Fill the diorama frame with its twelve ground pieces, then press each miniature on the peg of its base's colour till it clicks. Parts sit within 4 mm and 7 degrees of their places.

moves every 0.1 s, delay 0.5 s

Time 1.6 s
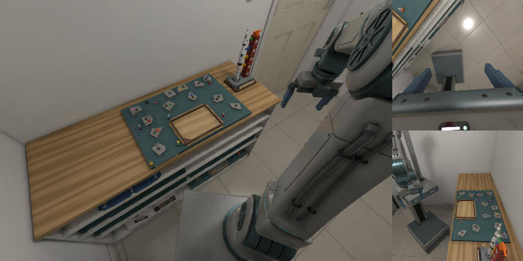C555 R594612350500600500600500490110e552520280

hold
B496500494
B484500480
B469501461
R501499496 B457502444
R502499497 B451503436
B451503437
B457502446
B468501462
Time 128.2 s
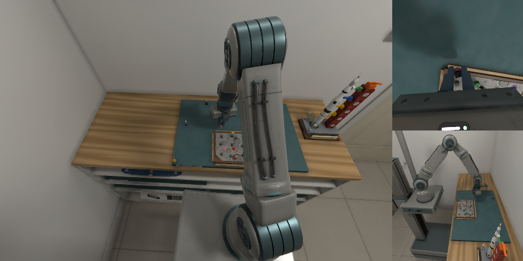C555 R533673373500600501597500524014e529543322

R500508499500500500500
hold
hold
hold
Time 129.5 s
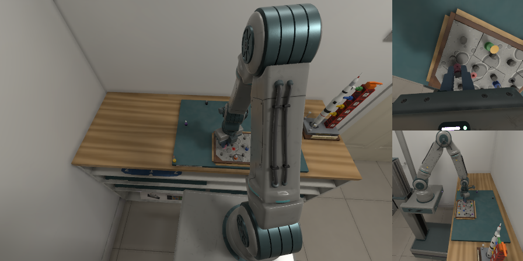C555 R536676349500600500591500541014e534537316

R500504500
R500507500
R500510500
R500512500
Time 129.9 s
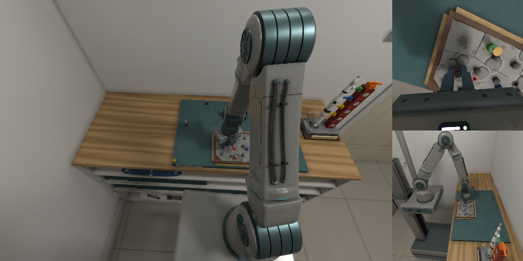C555 R536679349500600500591500541014e534538318

R500513500
R500511500
R500508500
R500504500
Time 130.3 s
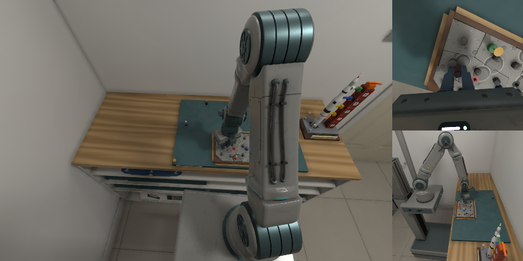C555 R536680349500600500591500541014e534539319

R500500500
R500497500
R500496500
hold
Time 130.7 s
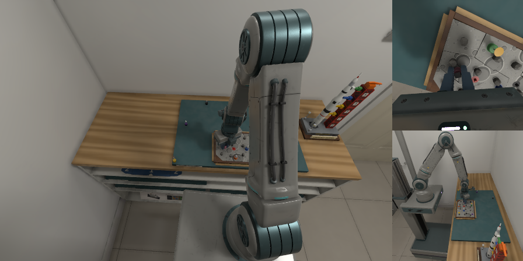C555 R536680350500600500591500541014e534539320

hold
hold
R500502500
R500504500
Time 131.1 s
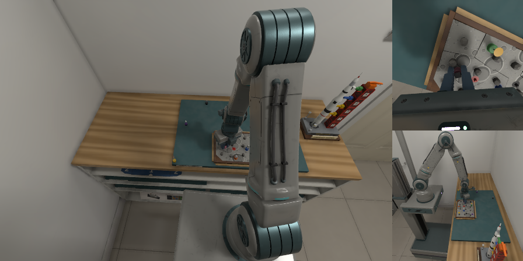C555 R536679349500600500591500541014e534539318

hold
R500501500500500500510
hold
R500499500
R500493500
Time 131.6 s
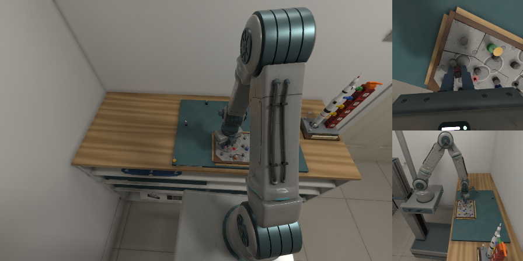C555 R536679349500600500591500541014e534538318

R500484500
R500473500
R499467501
R492476507500503500500
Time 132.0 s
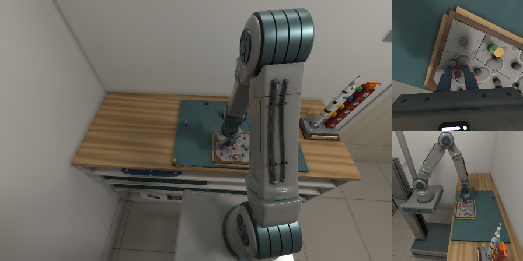C555 R536680349500600500591500541024e534539319

R481489515500506500500
R468498526499510499500
R458500533500513500500e466514511
R452501537500515500500e464517513
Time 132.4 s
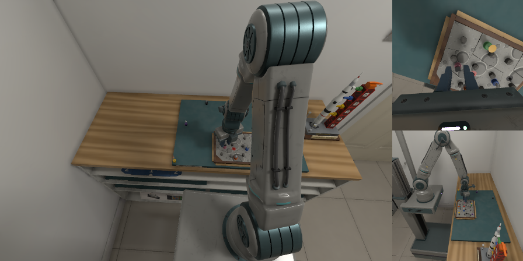C555 R536672349500600500591500541024e534535313

R451501538500515500500e466519513
R452501538500516500500
R452501538500516500500
R453501537500515500500
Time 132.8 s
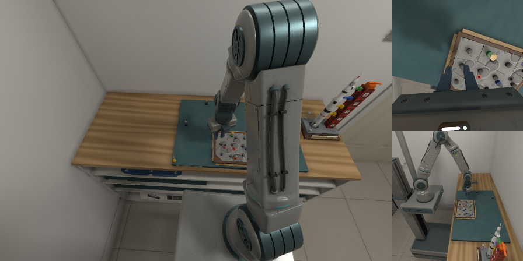C555 R526667357500600500595500531024e529533310

R457504534501513500500
R469509524501510501500
R482513514500506501500
R493510507
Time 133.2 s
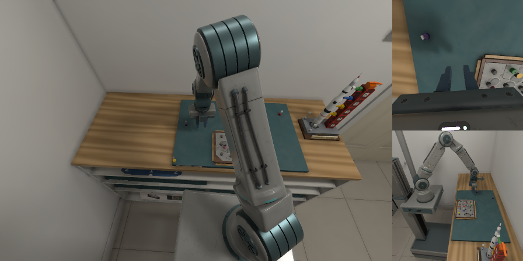C555 R506667373500600500600500509024e514541315

hold
R500500500501500500500
hold
hold
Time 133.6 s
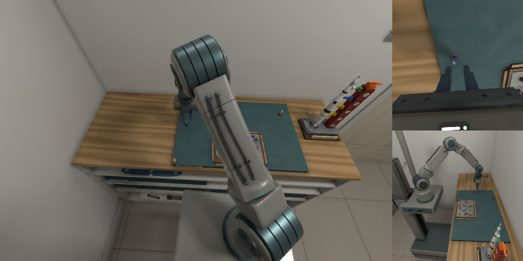C555 R490670385500600500600500491024e503552320

R501511500
R501522500
R501528500
R500525500
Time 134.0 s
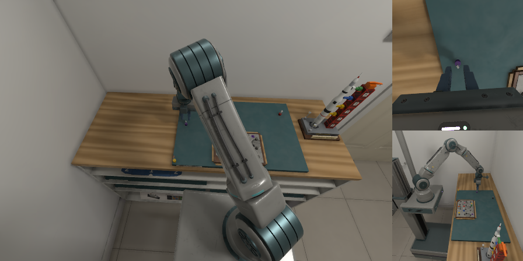C555 R489671386500600500600500490024e501554322

R500515499
hold
R500500500
hold
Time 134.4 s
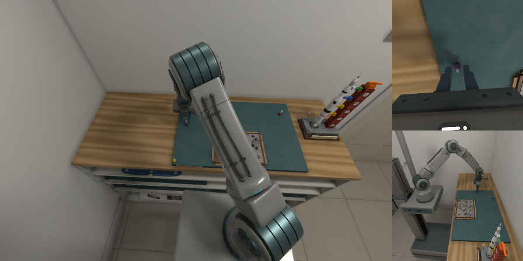C555 R489677386500600500600500491024e501557324

R500500500500500500476
hold
hold
hold
R500499500
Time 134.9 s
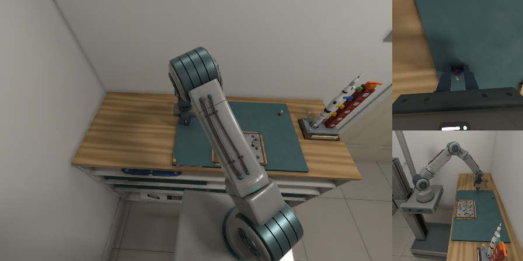C555 R489683386500600500600500490024e500561327

R500493500
R503484499
R513471496500498500500
R526462493500496500500
R543468490500494500500
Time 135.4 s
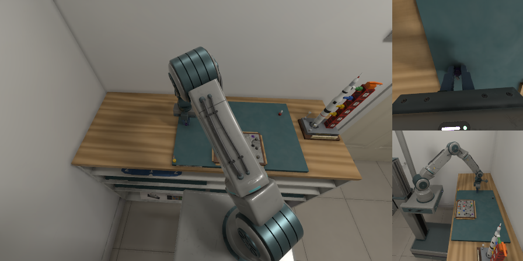C555 R489683386500600500600500490013e500561326

R554481487499493500500
R559493485499493500500e531481495
R560497485500492500500
R560499484500492500500
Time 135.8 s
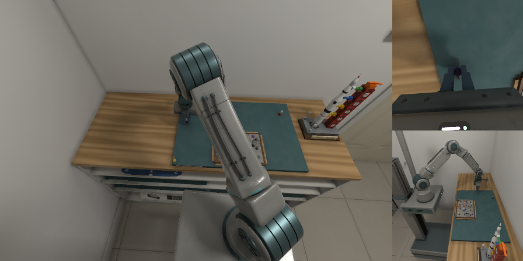C555 R491676385500600500600500491013e502556324

R560500485500492500500
R560500485500492500500
R559500485500492499500
R559500485500492499500
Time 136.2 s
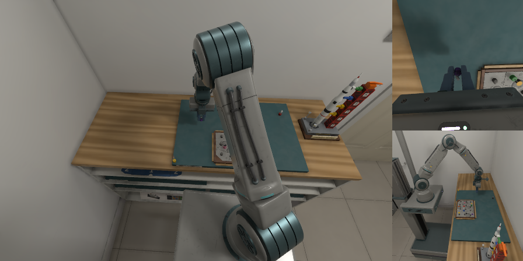C555 R511667380500600500600500501013e515545320

R559502485500492500500
R558509485500493500500
R554517486500493500500
R539521490500495500500
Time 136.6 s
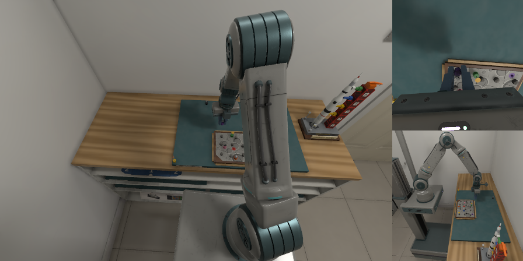C555 R537667374499600500599501513013e530540319

R523518494500497500500
R509511498
hold
hold
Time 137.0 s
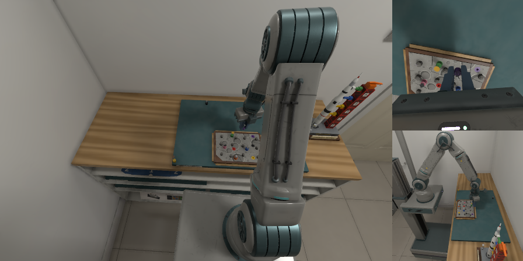C555 R562668368500600500597500524013e545539319

hold
hold
hold
hold
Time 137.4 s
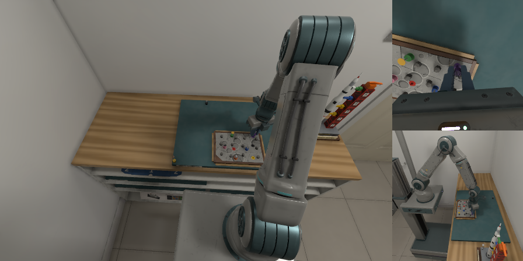C555 R573676364499600500596501529013e554542322

hold
R499500500
hold
R499504500
R500507500
R500508501
R500507500
hold
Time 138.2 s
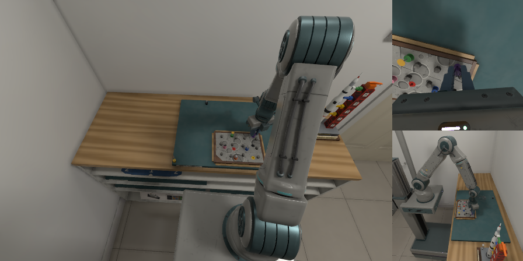C555 R573676364500600500596500529013e554543322

hold
hold
R500504500
R500507500
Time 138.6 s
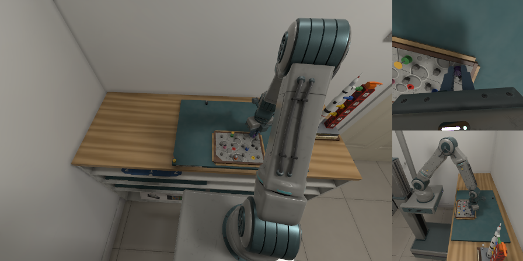C555 R573678365500600500596500529013e555544324

R500510500
R500512500
R500513500
R500512500
R500508500
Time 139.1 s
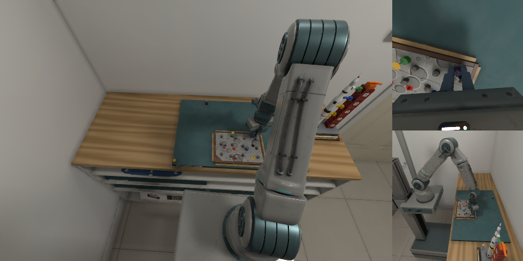C555 R573679365500600500596500529013e555545325

R500504500
R500500500
R500496499
R500496499
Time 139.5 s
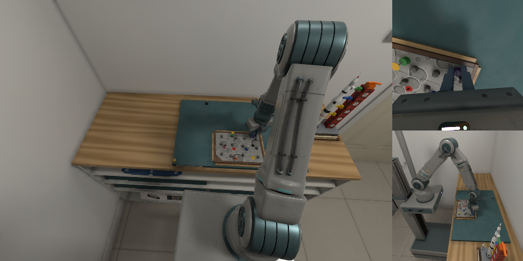C555 R573680365500600500596500529014e555545326

hold
hold
hold
hold
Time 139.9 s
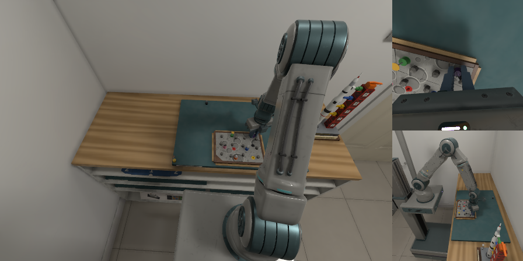C555 R573680365500600500596500529013e555545325

R500502500
R500503500
R500503500
R500501500500500500510
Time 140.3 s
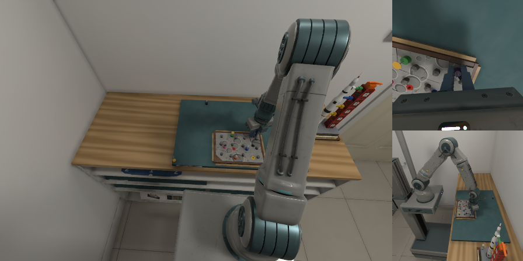C555 R573679364500600500596500529013e555544324

hold
hold
hold
R500499500e495500501
R501492500e493496497
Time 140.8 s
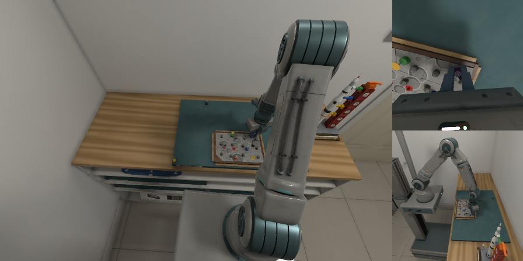C555 R573680364500600500596500529013e555545325

R500483500e494490491
R500473500e494484483
R501468501e493482481
R506476506500501500500e497490489
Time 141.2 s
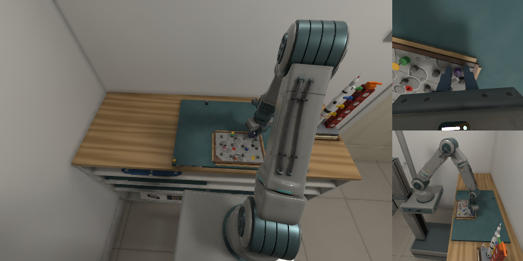C555 R573680365500600500596500529023e555545325

R514489512500503500500e504501500
R529499523499507500500
R541501534500510500500
R547501540500512500500
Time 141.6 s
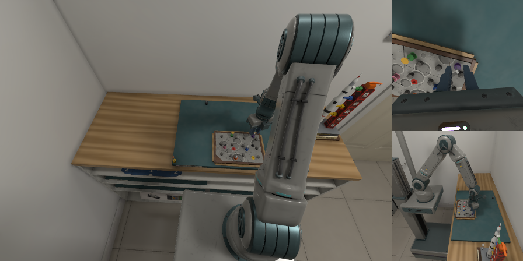C555 R573671365500600500596500529023e552541321

R548501541500512500500
R549500541500512500500
R549501540501512500500
R547502539501512500500
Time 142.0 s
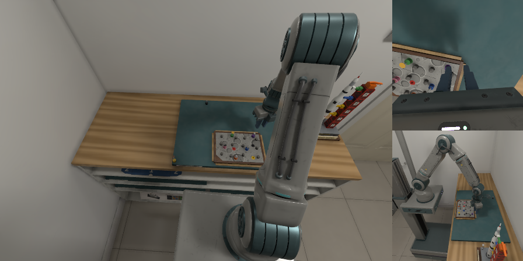C555 R581667372500600500597500522023e554540320

R544504537501511499500
R532509528500508499500
R519513517500504500500
R508509507501502500500
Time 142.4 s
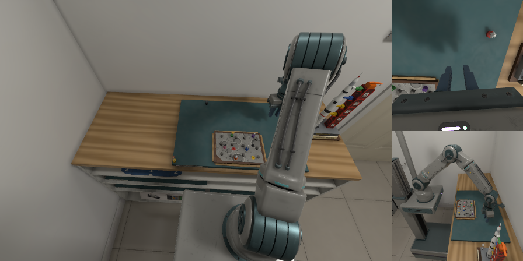C555 R602667389499600499600501505023e563553330

R502503502
hold
hold
R500512500
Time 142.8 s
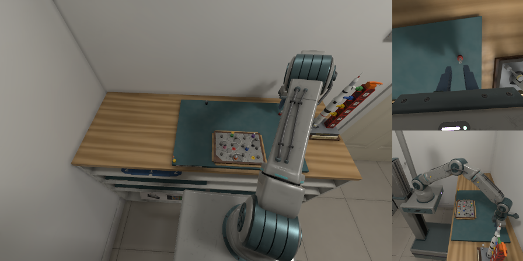C555 R617670402500600499600500491023e572569338

R500522499
R500528499
R500525500
R500516500
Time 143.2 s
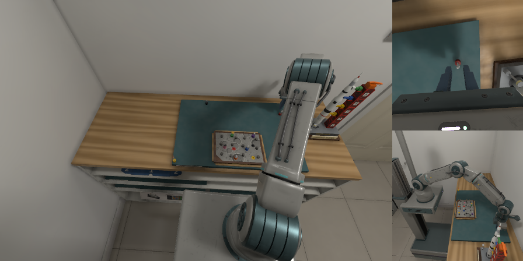C555 R619671403500600500599500490023e574573339

R500506500
hold
hold
R500500500500500500476
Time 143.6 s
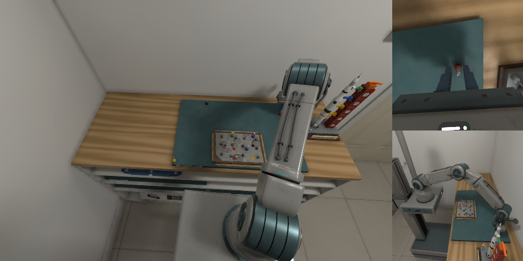C555 R619680403500600500600500490023e575577341

hold
hold
hold
R500498500
R500491500
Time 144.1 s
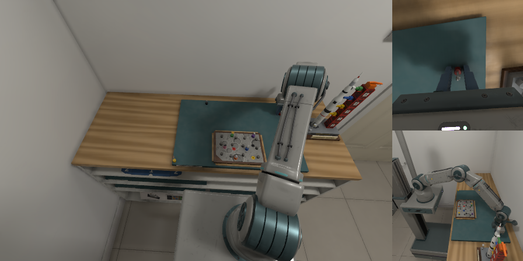C555 R619683403500600500600500490023e575579341

R497482498
R487468490500499500500
R475459481
R462466470500499500500
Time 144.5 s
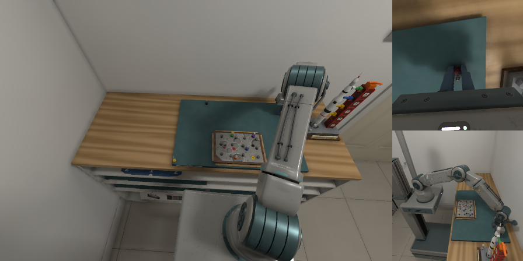C555 R619683403500600500600500490013e575579341

R453481463499498500500
R449493460499498500500e466460479
R448497459499498500500
R448500459
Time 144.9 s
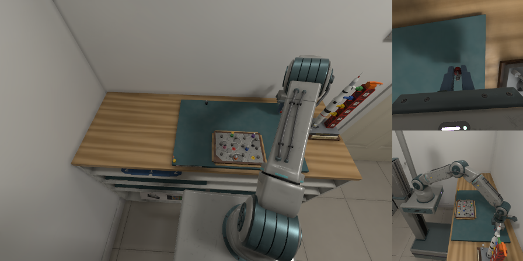C555 R615673400500600500600500491013e573572339

R449500459499498500500
R448500460
R448499460500498500500
R449500460500498500500
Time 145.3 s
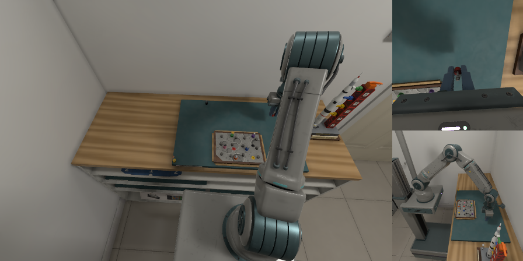C555 R596666385500600501600500493013e561552330

R450502460499498501500
R451510462499498501500
R456519466
R471523477500499500500
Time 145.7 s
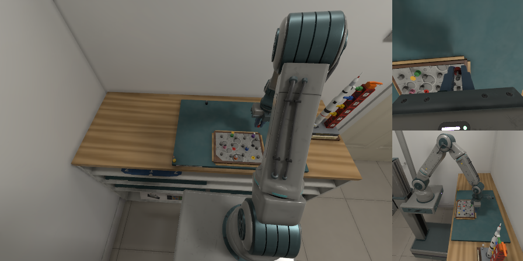C555 R574666368500600500600500495013e549540320

R486521488
R495512496
R499504499
hold
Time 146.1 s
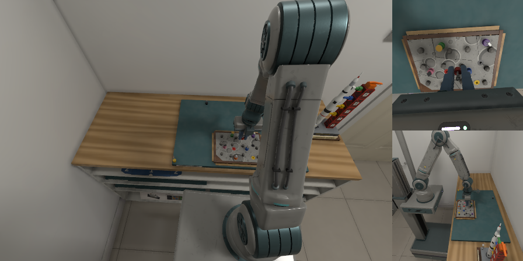C555 R553669352500600500600500498013e540533312

hold
hold
hold
R500500499
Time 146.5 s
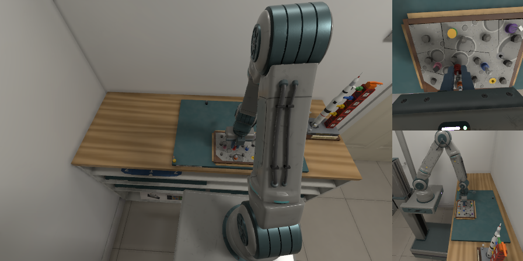C555 R547676347500600500600500499013e537536315

R500501499
R500504499
R500508500
R500509500
R501507500
R501504500
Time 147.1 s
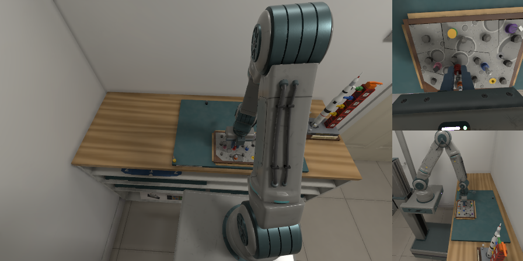C555 R547676347500600500600500499013e538536315

hold
hold
R500504500
R500508500
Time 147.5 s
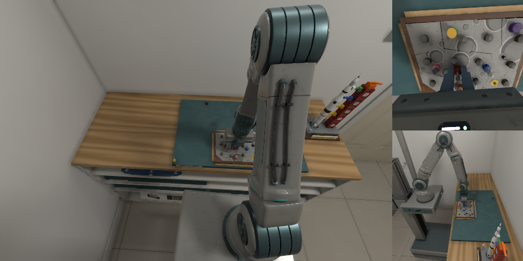C555 R547678347500600500600500499013e538537317

R500511500
R500513500
hold
hold
R500508500
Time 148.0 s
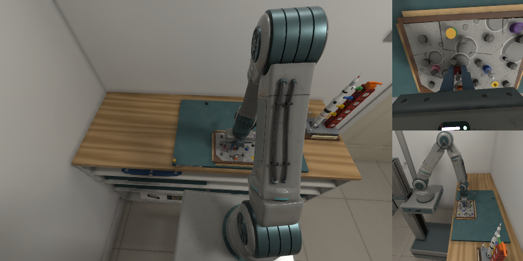C555 R547679347500600500600500499013e539538318

R500504500
R500500500
R500497500
R500496499
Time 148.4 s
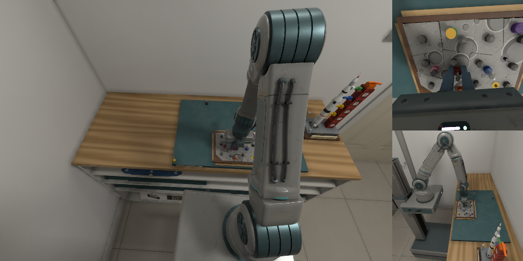C555 R547680347500600500600500499014e539539319

hold
R500499500
hold
hold
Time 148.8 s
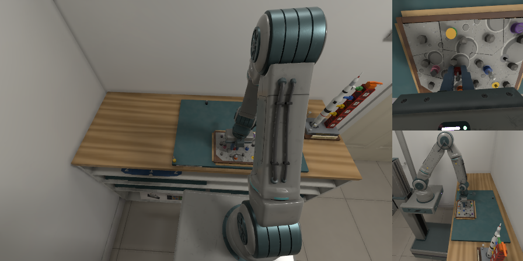C555 R547680347500600500600500499013e539538318

R500502500
R500504500
hold
R500501500500500500510
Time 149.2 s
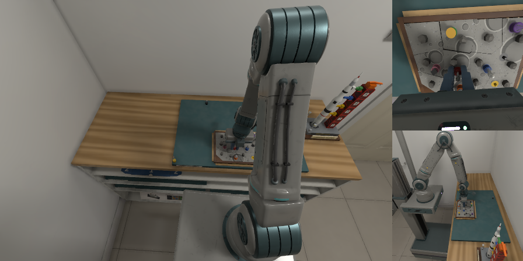C555 R547679347500600500600500499013e539538318

hold
hold
hold
R500499500
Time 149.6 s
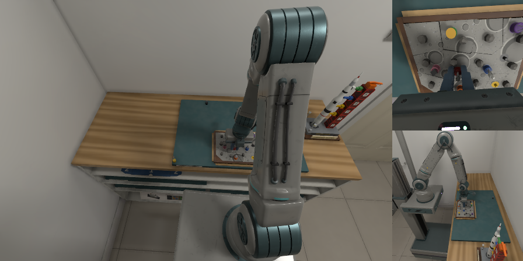C555 R547680347500600500600500499013e539538318

R500492500
R500483500
R500473500
R499468500
R495476499
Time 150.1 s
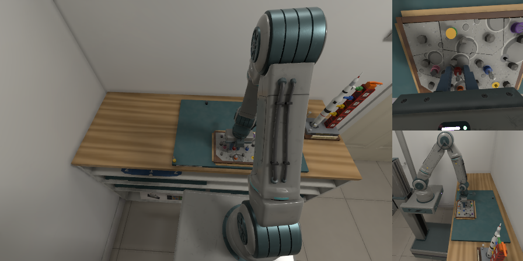C555 R547680347500600500600500499023e539538319

R488489497
R470498494
R452500491500501500500
R441500488
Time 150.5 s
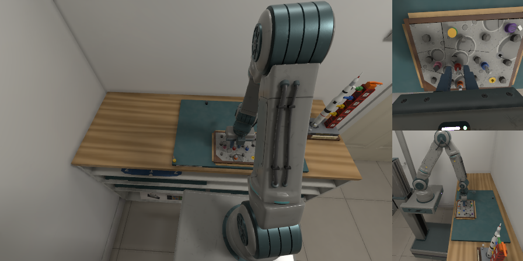C555 R547673347500600500600500499023e537534313

R439500488500501500500
R438500488500501500500e462502486
R437500487
R437500487500501500500
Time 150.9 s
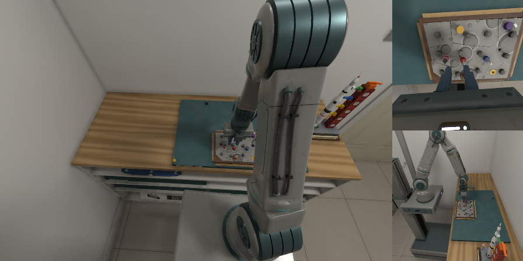C555 R541667345500600500600500499023e533530306

R438501487
R439502488500501501500
R443504489499501501500
R459509492
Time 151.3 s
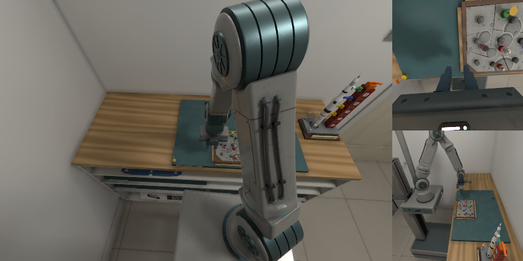C555 R516667341500600500600500497023e518530300

R475514495500501500500
R490510498
hold
R501500500
